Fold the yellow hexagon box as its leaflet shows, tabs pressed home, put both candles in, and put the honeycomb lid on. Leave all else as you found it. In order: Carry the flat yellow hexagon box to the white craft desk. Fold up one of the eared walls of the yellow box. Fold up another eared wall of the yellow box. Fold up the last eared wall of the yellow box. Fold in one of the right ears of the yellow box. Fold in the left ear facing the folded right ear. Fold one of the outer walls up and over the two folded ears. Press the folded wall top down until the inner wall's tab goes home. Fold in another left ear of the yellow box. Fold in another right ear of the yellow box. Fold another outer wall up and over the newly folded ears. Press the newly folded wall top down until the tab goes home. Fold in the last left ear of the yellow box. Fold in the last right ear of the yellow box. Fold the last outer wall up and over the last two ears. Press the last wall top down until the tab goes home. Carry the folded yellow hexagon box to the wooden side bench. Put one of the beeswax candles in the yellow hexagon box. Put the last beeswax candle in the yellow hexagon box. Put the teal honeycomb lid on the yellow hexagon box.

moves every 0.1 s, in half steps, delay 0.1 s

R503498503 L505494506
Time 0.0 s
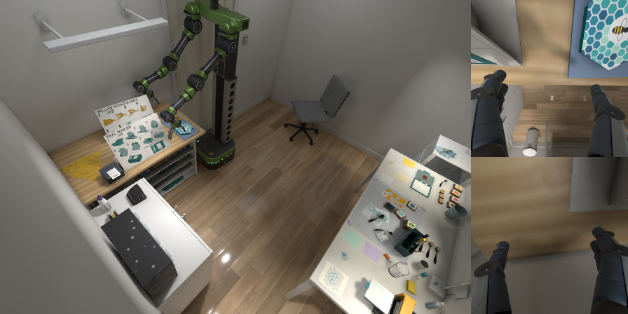C549 R329834681500600500427500432126t500425646i512574647m488574647e376748724 L408831587500600500573500568126t500575645i512426647m488426647e446731630

hold
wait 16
R503498503498500501500t500501500i500499500m500499500 Lt500499500i500501500m500501500e504508505
R505504506494500508500t500509500i500491500m500491500 L507484505t500491500i500509500m500509500
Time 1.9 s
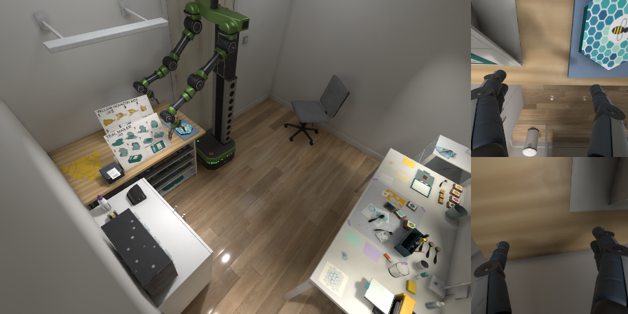C549 R329834681500600500427500432126t500425646i512574647m488574647e376748724 L408831587500600500573500568126t500575645i512426647m488426647e446731630

R506514510485500516500t500512500i500488500m500488500 L508474506498500501500t500488500i500512500m500512500
R507508515480500523500t500511500i500489500m500489500 L509476508497500503500t500489500i500511500m500511500
R507494515477500525500t500510499i500490499m500490499 L509484508t500489500i500511500m500511500
R505486512483500520500t500511500i500489500m500489500 L507492505497500503500t500489500i500511500m500511500
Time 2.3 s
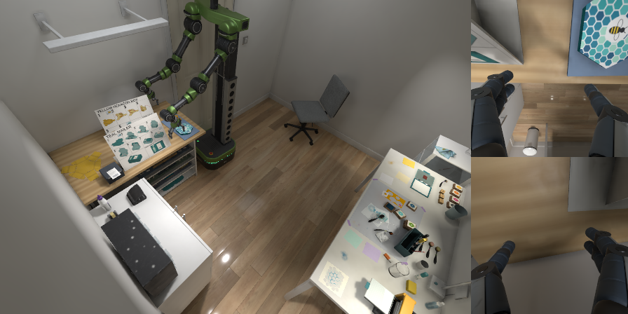C549 R329836681492599493427490432108t500437646i512562647m488562647e383756731 L408828587500600499573501568109t500564646i512438647m488438647e451741636

R504490507t500511500i500489500m500489500 L503496503t500489500i500511500m500511500
Rt500504500i500497500m500497500 Lt500497500i500502500m500502500
R500500500498500501500 Li500500499m500500499
Rt500503500i500498500m500498500 Lt500498500i500502500m500502500
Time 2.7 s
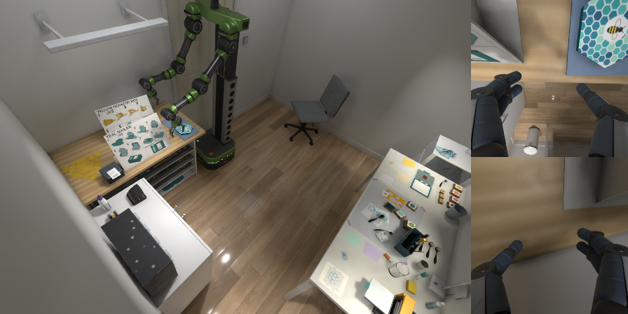C549 R330834683484598486429478433086t500448646i512551647m488551647e389762737 L409827587499600498573502568087t500552646i512449647m488449647e452743637

Rt500515500i500488500m500488500 Lt500485499i500512500m500512500
Rt500503500i500497500m500497500 Lt500497499i500504500m500504500
Lt500500499
R503498503i500503500m500503500 Lt500504500
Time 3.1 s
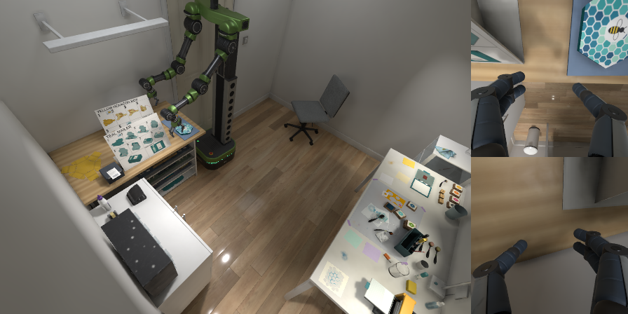C549 R330834682483597485429478433071t500456646i512545647m488545647e390762737 L408827587499600498573502568073t500545645i512455647m488455647e452743637

R504496505
hold
hold
hold
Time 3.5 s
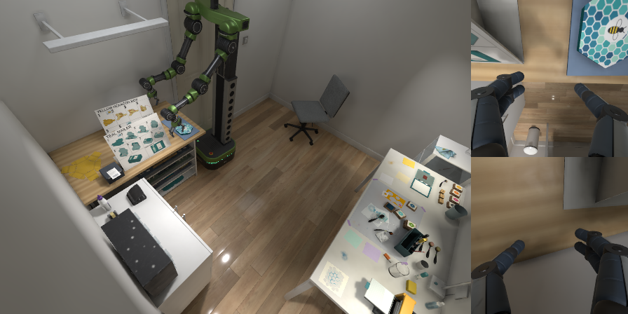C549 R330834683483597485429478433079t500451646i512547647m488547647e390762738 L409827587499600498573502568079t500549645i512453646m488453646e452743637

R503498503498500501500 L506500500
R508496509492500509500 L513508491495494507500
R515494514483500517500 L525518476488490513500
R526486518477500525500 L536526472480484520500
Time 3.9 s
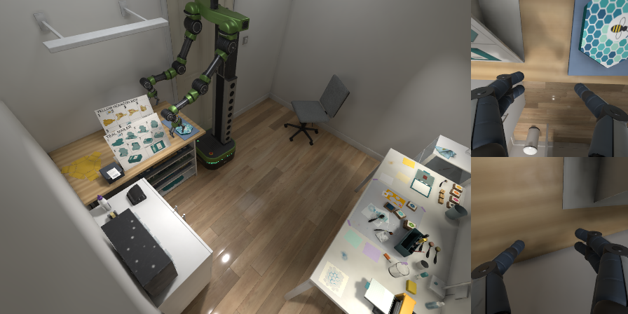C549 R330834683481597483430474434079t500451646i512548647m488548647e391763739 L409828586497600497572505570079t500549645i512453646m488453646e453744637

R533472517471500530500 L545524469474482522500
R547450512466502534500 L553516479471480525500
R558428506465506536500 L559504492468480525500
R566404494466510537500 L570486514466478524500
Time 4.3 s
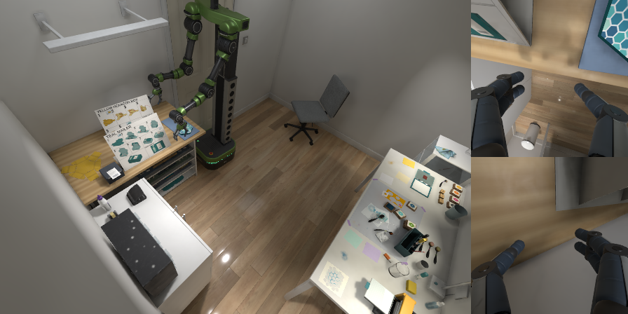C549 R336828685463587466436450441079t500451646i512548647m488548647e406771752 L417832580484597481562525575079t500549645i512453646m488453646e465756644

R572388483466514537500 L581468533464478523500
R574376466469516534500 L593452550466482521500
R572372452474518531500 L602442557472486519500
R564374430481520527500 L610440558478488514500
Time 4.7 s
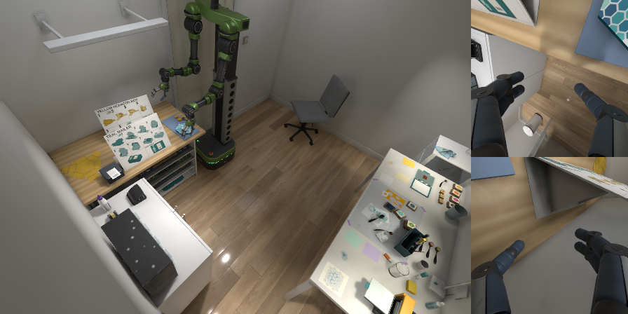C549 R348808681443568455446427459079t500451646i512548647m488548647e421775765 L431827586475588459547548574079t500549645i512453646m488453646e483770664

R552380410485520523500 L615442554484492511500
R538392391492520518500 L617450547488494508500
R525404379498518513500 L617454542490494506500
R510422373502518509500 L615460539491494505500
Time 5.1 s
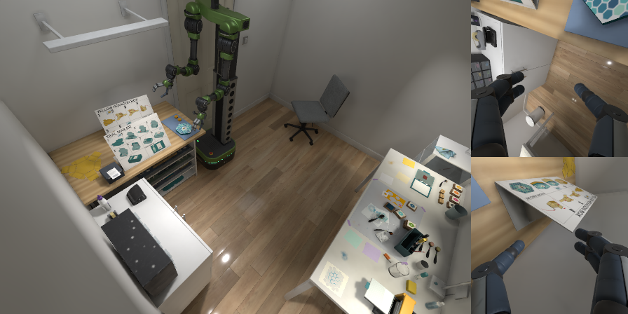C549 R357787665429556458452417471079t500451646i512548647m488548647e420774759 L451816595471581449540559571079t500549645i512453646m488453646e497775685

R500436371504518507500 L613464537491496505500
R491450376505516506500 L605468536493496504500
R485460384504514505500 L598470537493496504500
R482468397504512505500 L587474534494496502500
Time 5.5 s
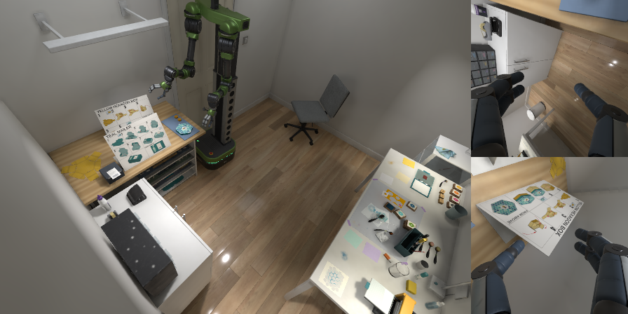C549 R356776642422554468453416474079t500451646i512548647m488548647e414767734 L471810601470578444536563569079t500549645i512453646m488453646e503774700

R481476411503510503500 L574478531496496501500
R487484442 L549486521
R495492473 L525492513
R500498494500500500500
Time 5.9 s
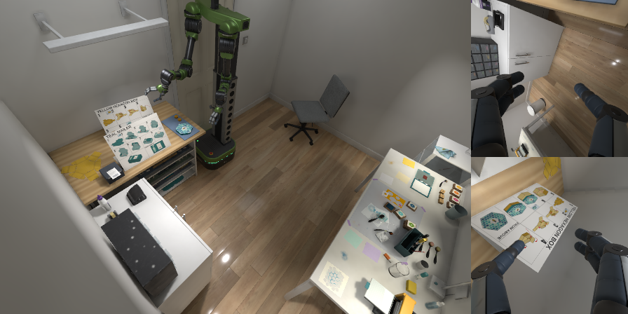C549 R353772627419553474453416475079t500451646i512548647m488548647e411758717 L483807605470576442534565568079t500549645i512453646m488453646e502773709

L501498504
L500498503498500501500
hold
hold
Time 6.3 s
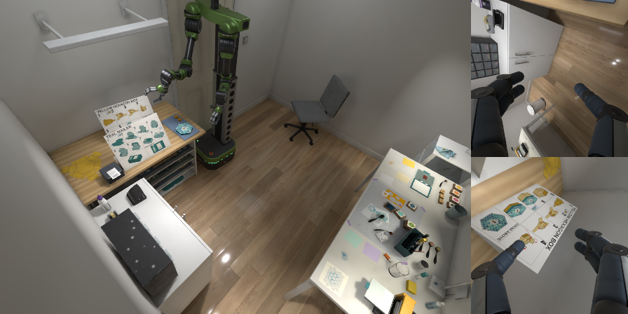C549 R353772627419553474453415475079t500451646i512548647m488548647e410757716 L483807605470576442534565568079t500549645i512453646m488453646e502773710

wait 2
R498498504
R498500504 L501498504
R498500504
hold
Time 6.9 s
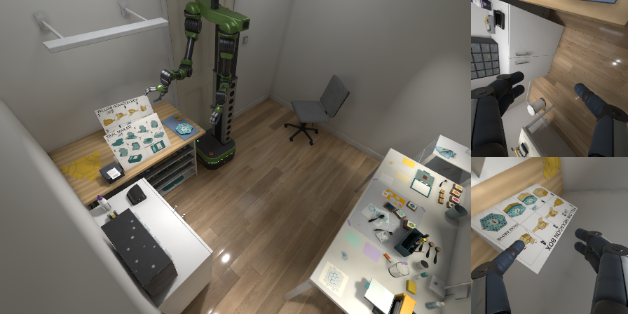C549 R353772627419553474453415475079t500451646i512548647m488548647e410757716 L483807605470575442534566568079t500549645i512453646m488453646e502773710

hold
R500498503
L500498503 B500503499
B499510498
L501498502 B498519496
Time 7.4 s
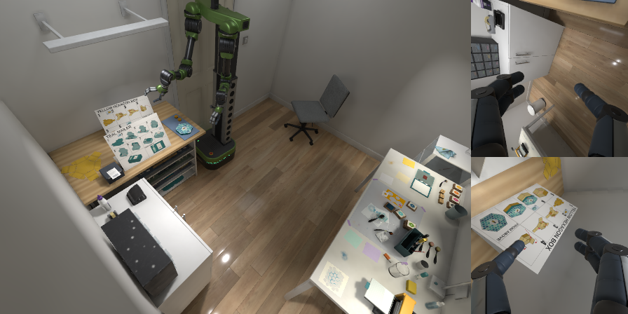C549 R353772627419553474453416475079t500451646i512548647m488548647e411757716 L483807605470575442534566567079t500549645i512453646m488453646e502773710

B498527495
B497533493
B497540492
B496546491
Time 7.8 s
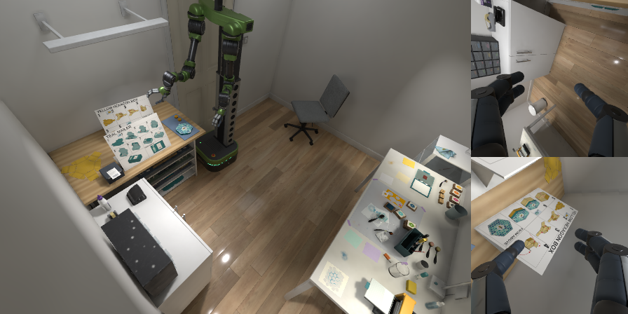C549 R360772621419553475452416476079t500451646i512548647m488548647e418757710 L490807597469575442535566567079t500549645i512453646m488453646e509773702

B496550490
B496554489
B496557488
B495560488
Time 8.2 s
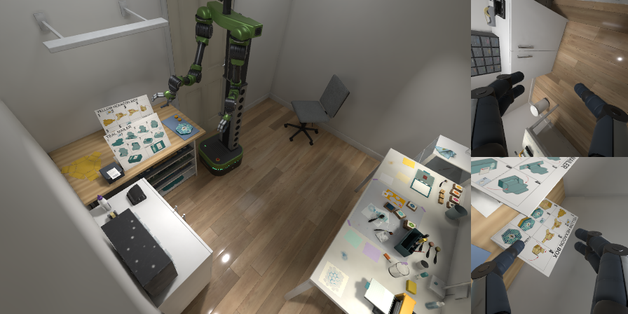C549 R373772609418553478451415478079t500451646i512548647m488548647e433757696 L503807581467575443537566566079t500549645i512453646m488453646e524773686

B495561488
B495561488
B495560488
B496558488
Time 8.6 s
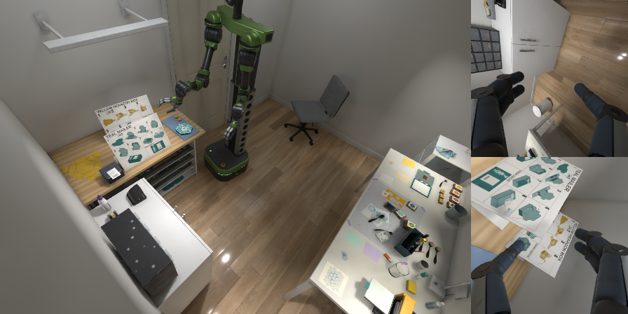C549 R389772594417553481451415479079t500451646i512548647m488548647e451757680 L517807561465575445540566564079t500549645i512453646m488453646e542773666

B496555489
B496551490
B496546491
B497540491
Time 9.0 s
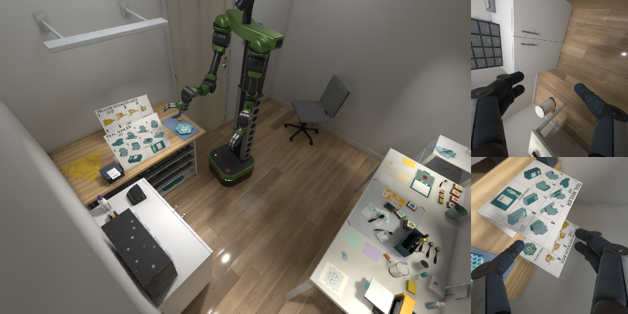C549 R401772580417553484450415481079t500451646i512548647m488548647e467757664 L528807543463576446542566563079t500549645i512453646m488453646e557773647

B497534493
B497527495
B498519496
B499511497
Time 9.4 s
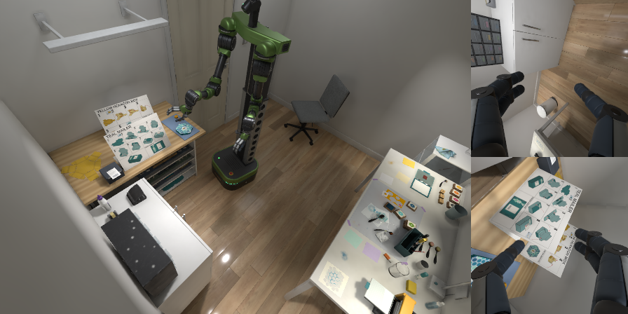C549 R409772572416553485450415482079t500451646i512548647m488548647e477757654 L535807533462576447543566562079t500549645i512453646m488453646e567772635

B500505499
B501505498
B503512494
B505521490
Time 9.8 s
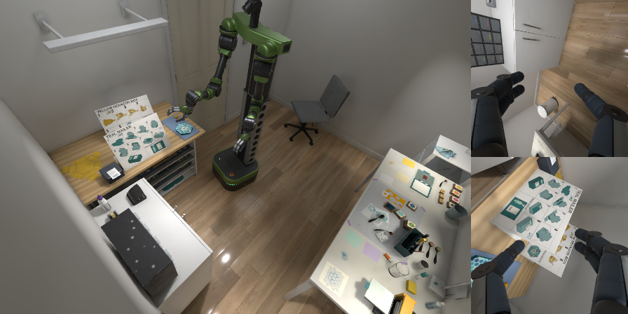C549 R409772572416553486449416483079t500451646i512548647m488548647e479757652 L534806532462575447544566562079t500549645i512453646m488453646e569772632

B506530486
B508537483
B510544480
B511549477
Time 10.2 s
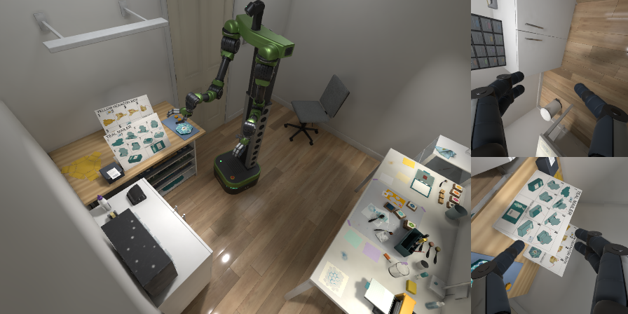C549 R410772565416553490449415485079t500451646i512548647m488548647e483757643 L534807519459575448546566560079t500549645i512453646m488453646e572773620

B512553475
B513555473
B513558472
B513559472
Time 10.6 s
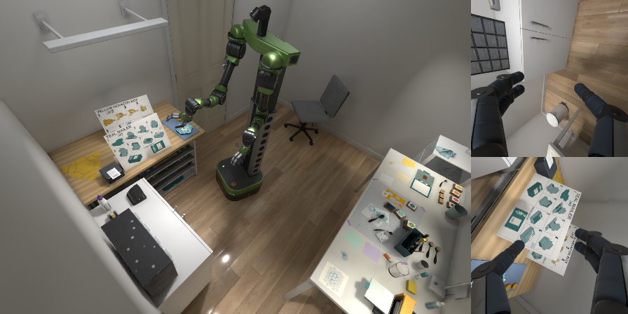C549 R411772553415553496448415489079t500451646i512548647m488548647e490757626 L531807497455575452551566556079t500549645i512453646m488453646e576773596

B513559472
B513558472
B513556473
B512552475
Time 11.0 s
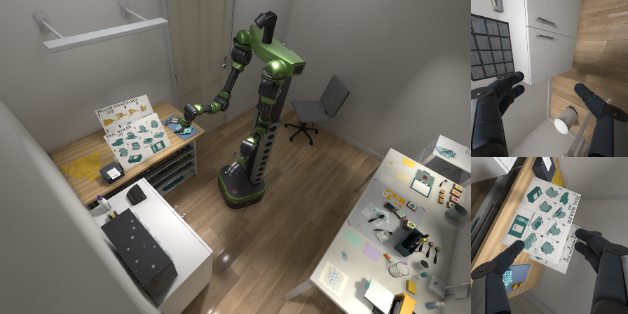C549 R411772540415553504447415493079t500451646i512548647m488548647e496757606 L526807474451575456555566551079t500549645i512453646m488453646e580773569

B511547478
B509542480
B508535483
B506528487
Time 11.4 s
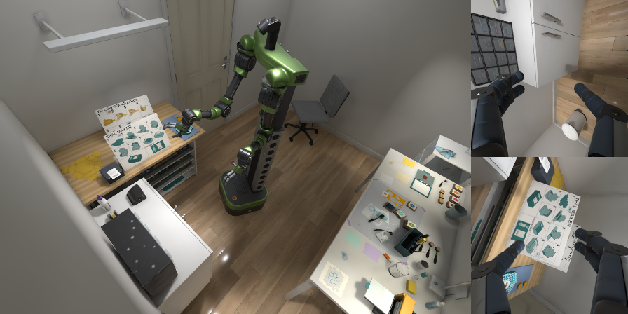C549 R410772530416553510447416497079t500451646i512548647m488548647e499757590 L520807457449576459559565548079t500549645i512453646m488453646e581772547

B504520491
B502512494
hold
hold
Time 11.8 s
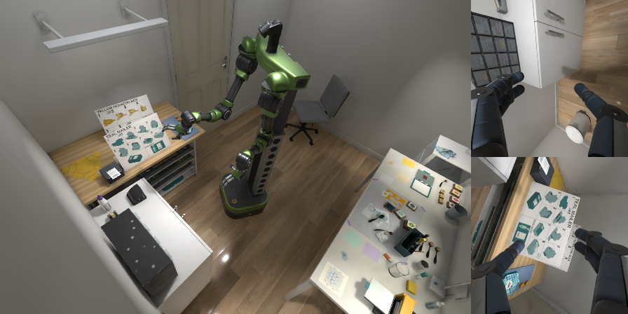C549 R410772526416553512447415498079t500451646i512548647m488548647e501757582 L518807450448576461560566546079t500549645i512453646m488453646e581772537

hold
hold
hold
hold
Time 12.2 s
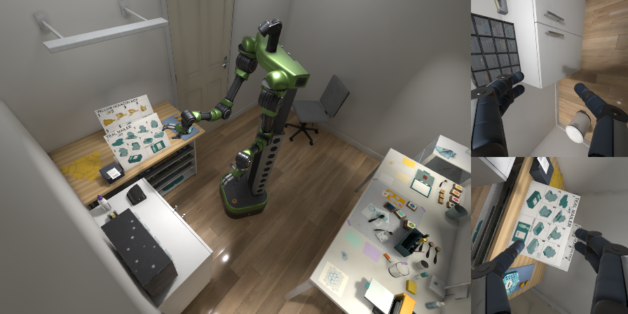C549 R410772528416553512447415499079t500451646i512548647m488548647e501757582 L518806451448575460560566546079t500549645i512453646m488453646e580772537

hold
hold
hold
hold
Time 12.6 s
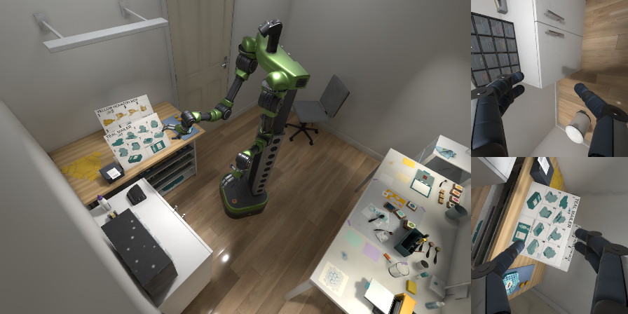C549 R410772527416553512447415498079t500451646i512548647m488548647e501757582 L518807451448576461560566546079t500549645i512453646m488453646e580773537

hold
hold
L476498515499512498500t500498500i500502500m500502500
L448498531500528497500t500490492i500510491m500510491
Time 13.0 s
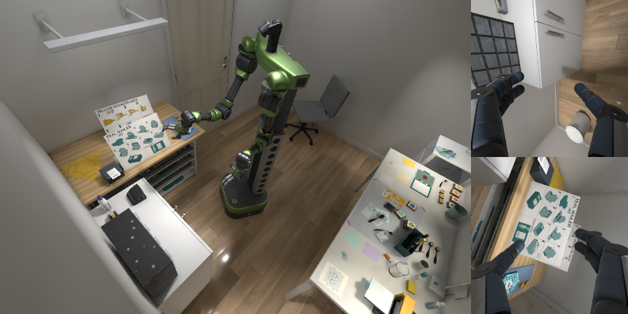C549 R410772527416553512447415498079t500451646i512548647m488548647e501757582 L518807451448575461560566546079t500549645i512453646m488453646e580773537

L418498549500544494500t500488488i500512488m500512488
L399500560500552494500t500487486i500513486m500513486
L383500569500560494500t500489490i500511491m500511491
L372500575499566493500t500489495i500511496m500511496
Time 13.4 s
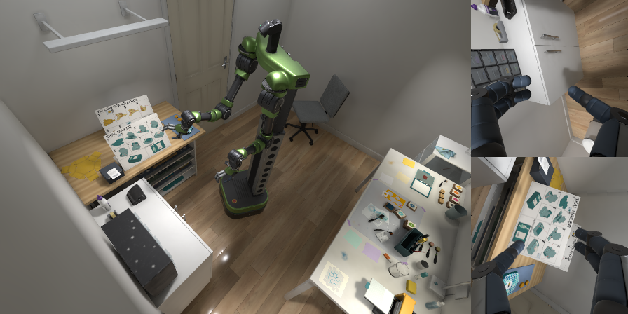C549 R410772527416553512447415498079t500451646i512548647m488548647e501757582 L503807459442577475572563528050t500534633i512468633m488468633e580774531

L366500578498570494500t500490498i500510498m500510498
L365502579497570497500t500492499i500506499m500506499
L366502578499570496500t500495500i500505500m500505500
L365502579499570493500t500499500i500501500m500501500
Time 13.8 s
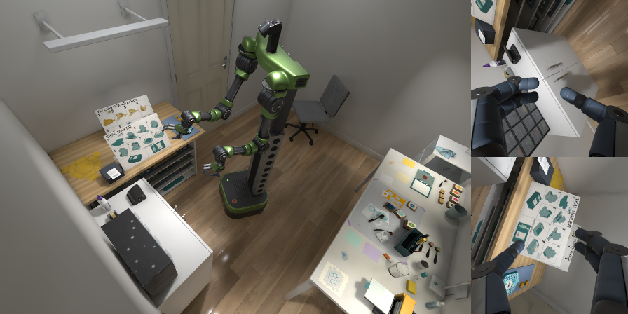C549 R410772527416553512447415498079t500451646i512548647m488548647e501757582 L479808473439580499579561495028t500523629i512478630m488478630e571775520

L366504578499570490500t500496498i500504499m500504499
L369506575501566489500t500497500i500503500m500503500
L380508569502560490500t500495498i500504499m500504499
L396510560501552492500t500499501i500501500m500501500
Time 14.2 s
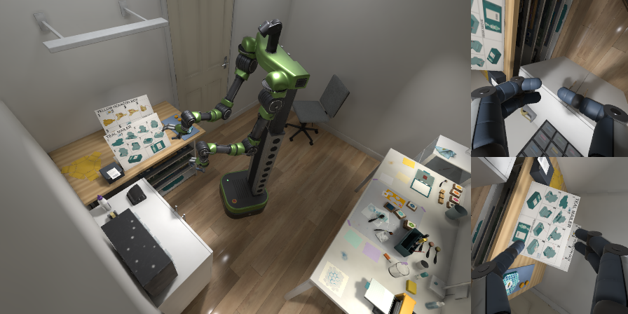C549 R410772527416553512447415498079t500451646i512548647m488548647e501757582 L455809487450583523574555462021t500519629i512481630m488481630e551773512

L426512545499538496500
L454512529499526498500
L479508515
L494502508
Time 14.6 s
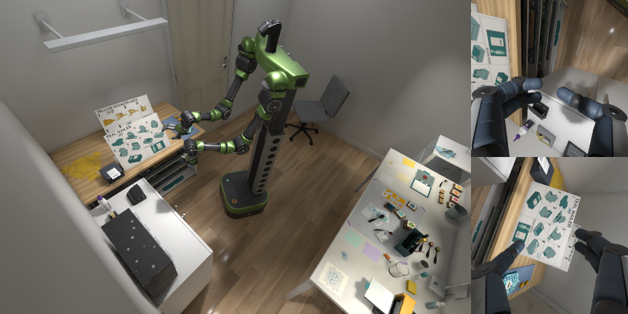C549 R410772527416553512447416498079t500451646i512548647m488548647e501757582 L442812494459585534566553446020t500519629i512482630m488482630e536768509

hold
L501498502500500500500
hold
hold
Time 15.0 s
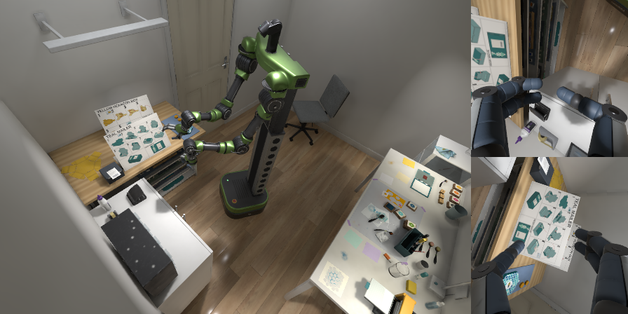C549 R410772527416553512447415498079t500451646i512548647m488548647e501757582 L441812495459585534565553445020t500519629i512482630m488482630e535768509

B502500500
L503498503 B506500500
B512500499
B516500499
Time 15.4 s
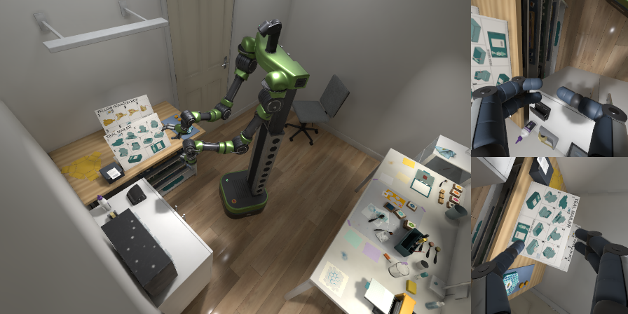C549 R409772527416553512447415498079t500451646i512548647m488548647e500757582 L440811494459585534565553445020t500519629i512482630m488482630e534768509

B520501499
B525501499
B529500498
B533500498
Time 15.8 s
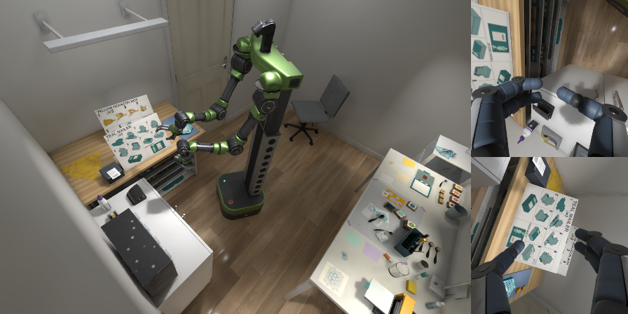C549 R399772524416553512447415499079t500451646i512548647m488548647e491757579 L430812492459585534565553445020t500519629i512482630m488482630e525768506

B536500498
B539501498
B542501497
B546500497
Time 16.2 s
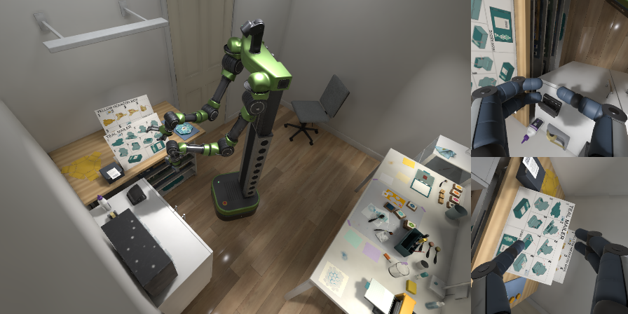C549 R383772520416553512447415499079t500451646i512548647m488548647e477757575 L414812488460585534564553445020t500519629i512482630m488482630e510768502

B548500497
B550501497
B552501497
B554500497
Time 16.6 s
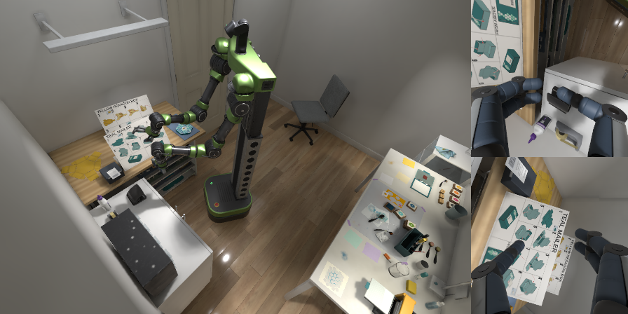C549 R362772516416553513447416500079t500451646i512548647m488548647e457757570 L392812483460585535564553444020t500519629i512482630m488482630e489768496

B555500497
B555501497
B555501497
B556500497
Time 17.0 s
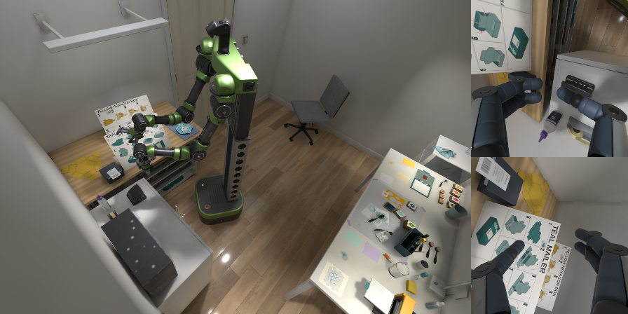C549 R338772510416553514446416500079t500451646i512548647m488548647e433757563 L368812477460585535563553444020t500519629i512482630m488482630e466768489

B555500497
B554501496
B553501496
B552501497
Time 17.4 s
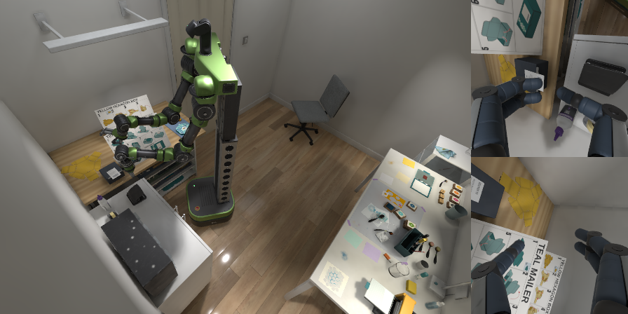C549 R314772505417553515446416501079t500451646i512548647m488548647e410757558 L344812472461585536563553443020t500519629i512482630m488482630e441768483

B550501498
B547500497
B544500497
B541500498
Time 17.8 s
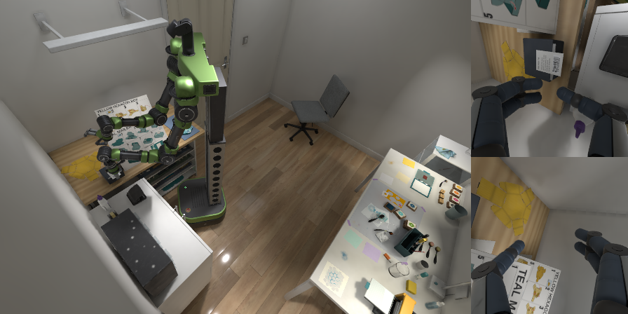C549 R293772501417553516446416501079t500451646i512548647m488548647e389757552 L322812467461585536562553442020t500519629i512482630m488482630e420768478

B538501498
B535501498
B531500498
B527500498
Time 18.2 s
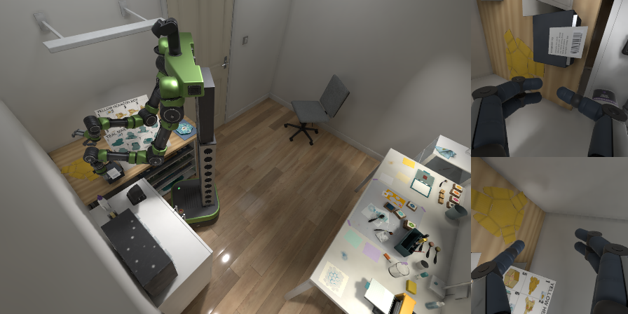C549 R277772498417553516447416501079t500451646i512548647m488548647e373757548 L306812464461585536562553442020t500519629i512482630m488482630e403768473

B523500499
B519500499
B514500499
B510500499
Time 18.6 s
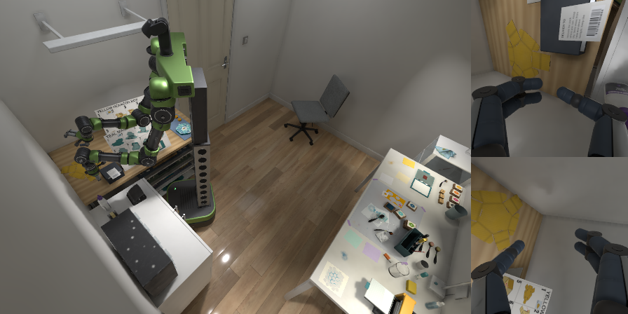C549 R267772496417553517446416502079t500451646i512548647m488548647e362757546 L297812462461585536562553442020t500519629i512482630m488482630e392768471

B505500500
hold
hold
hold
